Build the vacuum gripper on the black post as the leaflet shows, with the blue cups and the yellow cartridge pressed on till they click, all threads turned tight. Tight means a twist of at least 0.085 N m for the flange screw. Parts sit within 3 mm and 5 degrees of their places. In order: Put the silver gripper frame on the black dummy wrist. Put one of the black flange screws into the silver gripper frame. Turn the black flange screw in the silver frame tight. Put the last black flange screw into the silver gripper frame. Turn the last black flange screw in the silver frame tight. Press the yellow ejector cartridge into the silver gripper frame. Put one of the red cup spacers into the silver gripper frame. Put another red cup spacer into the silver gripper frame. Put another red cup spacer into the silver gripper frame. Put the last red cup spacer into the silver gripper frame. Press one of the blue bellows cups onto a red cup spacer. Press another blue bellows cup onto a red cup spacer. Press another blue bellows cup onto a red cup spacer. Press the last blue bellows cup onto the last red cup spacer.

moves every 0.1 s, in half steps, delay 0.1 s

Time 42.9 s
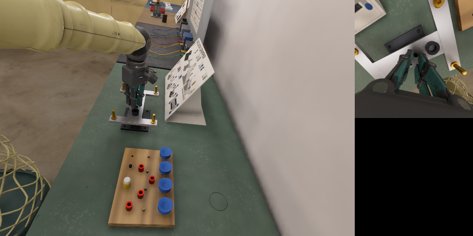C539 R475607401500600500444500417016e431518294

R498500495502458501500
R498500499500490500484
hold
hold
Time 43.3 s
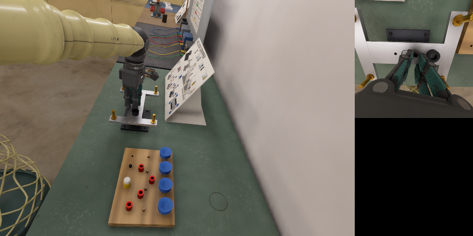C539 R475607399500600500480500402012e433522290

hold
R500500504500524500500
R503500510500568500500e493480519
R506500513498598499500e489470528
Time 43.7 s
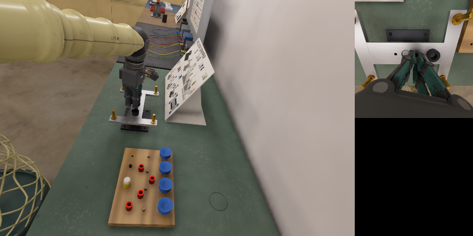C539 R475607399500600500473500404008e432521291

R508500512498606499500e487464534
R511500511498608499500e485462535
R514500509498612499500e483462534
R515500506498614499500e480460535
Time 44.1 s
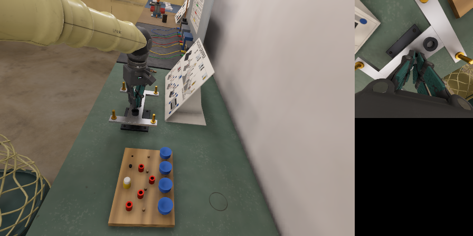C539 R476607402499600500413499450008e430514298

R515500501499612497500e478458535
R516500498497614497500e476458536
R515500495496616499500e472456539
R514500492498618499500e469454542
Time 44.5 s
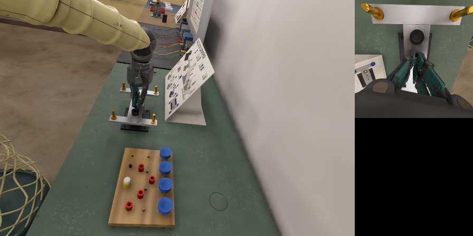C539 R480607402499600500405499532008e426506305

R511500489496618499500e467452541
R508500486496618499500e466454545
R504498484496618499500e461452547
R501498485496612499500e459456551
